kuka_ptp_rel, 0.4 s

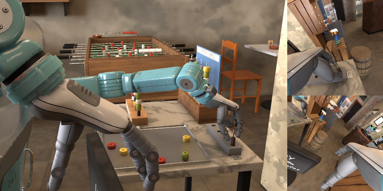R joints 162 79 -89 116 100 -104 39, 431 -369 231, 0 0 -100, 100 0 0, 96, tips 15 -12 123, 21 106 124, 4 106 125. L joints 110 10 -74 50 55 -69 72, 796 79 59, 14 -34 -93, -92 -40 0, 14, tips 16 -26 124, 15 -67 125, 7 -43 74. Torso joints 118. Base. Camera 457 -692 447, 9 95 -31, 100 -9 -1

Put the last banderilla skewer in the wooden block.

R: PTP_REL {A1 -0.12, A2 0.10, A3 -0.09, A4 0.10, A5 -0.08, A6 0.13, A7 -0.02}
L: PTP_REL {A1 0.09, A2 0.29, A3 -2.37, A4 0.32, A5 1.28, A6 1.30, A7 1.07}
L: GRIP(7.7)
L: SET_thumb({thumb_x -0.3, thumb_y -3.8, thumb_z -0.5})
L: SET_index({index_x 0.3, index_y 4.8, index_z -1.2})
L: SET_middle({middle_x 0.1, middle_y 0.1, middle_z 0.0})
SET_torso({t1 0.8})
